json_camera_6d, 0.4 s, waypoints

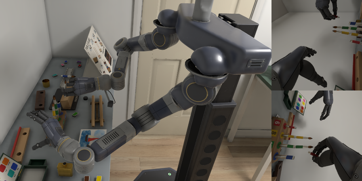R -314 2 1048, -90 5 43, -42 18 -89, 5, tips 15 37 124, 24 57 125, 6 56 126, -10 43 56, -22 42 51. L -368 148 847, -94 15 30, 10 98 -17, 96, tips 15 12 123, 21 -106 124, 4 -106 125, -13 -107 122, -28 -104 102. Base. Camera 788, 7 -84 -54
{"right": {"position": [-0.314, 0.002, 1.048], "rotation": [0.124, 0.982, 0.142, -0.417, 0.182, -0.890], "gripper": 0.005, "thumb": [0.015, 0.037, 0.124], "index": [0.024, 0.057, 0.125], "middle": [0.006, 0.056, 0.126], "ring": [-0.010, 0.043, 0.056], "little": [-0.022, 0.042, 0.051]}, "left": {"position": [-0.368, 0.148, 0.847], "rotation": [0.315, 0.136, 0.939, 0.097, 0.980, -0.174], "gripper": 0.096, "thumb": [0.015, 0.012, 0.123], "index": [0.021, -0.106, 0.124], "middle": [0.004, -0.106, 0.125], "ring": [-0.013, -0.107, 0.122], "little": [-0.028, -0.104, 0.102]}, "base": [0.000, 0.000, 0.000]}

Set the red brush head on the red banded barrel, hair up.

{"right": {"position": [-0.327, 0.078, 0.988], "rotation": [0.163, 0.872, 0.462, -0.170, 0.486, -0.857], "gripper": 0.000, "thumb": [0.016, 0.048, 0.120], "index": [0.023, 0.052, 0.124], "middle": [0.006, 0.050, 0.123], "ring": [-0.010, 0.043, 0.056], "little": [-0.022, 0.042, 0.051]}, "left": {"position": [-0.368, 0.148, 0.847], "rotation": [0.315, 0.136, 0.939, 0.096, 0.980, -0.175], "gripper": 0.096, "thumb": [0.015, 0.012, 0.123], "index": [0.021, -0.106, 0.124], "middle": [0.004, -0.106, 0.125], "ring": [-0.013, -0.107, 0.122], "little": [-0.028, -0.104, 0.102]}, "base": [0.000, 0.000, 0.000]}
